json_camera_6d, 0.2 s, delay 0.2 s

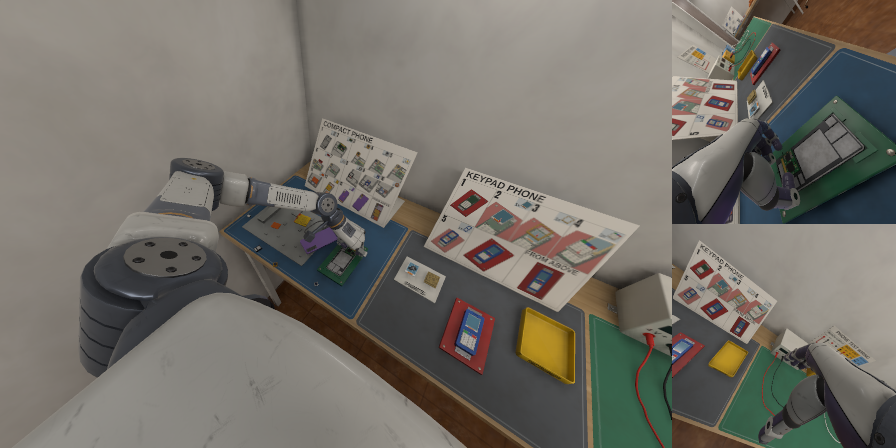R 553 225 168, 0 64 77, 62 -60 50, 96, tips 15 -12 123, 21 106 124, 4 106 125, -13 107 122, -28 104 102. L 55 94 797, 9 49 86, -83 -44 34, 22, tips 17 -21 107, 17 -72 108, 6 -43 74, -9 -40 66, -21 -39 59. Head 39 50. Camera 1545, 0 -64 -77
{"right": {"position": [0.553, 0.225, 0.168], "rotation": [-0.783, -0.477, 0.400, 0.622, -0.600, 0.503], "gripper": 0.096, "thumb": [0.015, -0.012, 0.123], "index": [0.021, 0.106, 0.124], "middle": [0.004, 0.106, 0.125], "ring": [-0.013, 0.107, 0.122], "little": [-0.028, 0.104, 0.102]}, "left": {"position": [0.055, 0.094, 0.797], "rotation": [-0.549, 0.748, -0.372, -0.831, -0.442, 0.338], "gripper": 0.022, "thumb": [0.017, -0.021, 0.107], "index": [0.017, -0.072, 0.108], "middle": [0.006, -0.043, 0.074], "ring": [-0.009, -0.040, 0.066], "little": [-0.021, -0.039, 0.059]}, "head": [0.673, 0.873]}

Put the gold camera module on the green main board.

{"right": {"position": [0.554, 0.225, 0.168], "rotation": [-0.783, -0.477, 0.400, 0.622, -0.600, 0.503], "gripper": 0.096, "thumb": [0.015, -0.012, 0.123], "index": [0.021, 0.106, 0.124], "middle": [0.004, 0.106, 0.125], "ring": [-0.013, 0.107, 0.122], "little": [-0.028, 0.104, 0.102]}, "left": {"position": [0.011, 0.086, 0.775], "rotation": [-0.441, 0.781, -0.443, -0.896, -0.352, 0.271], "gripper": 0.014, "thumb": [0.017, -0.025, 0.107], "index": [0.017, -0.068, 0.108], "middle": [0.006, -0.043, 0.073], "ring": [-0.010, -0.040, 0.066], "little": [-0.021, -0.039, 0.059]}, "head": [0.672, 0.873]}
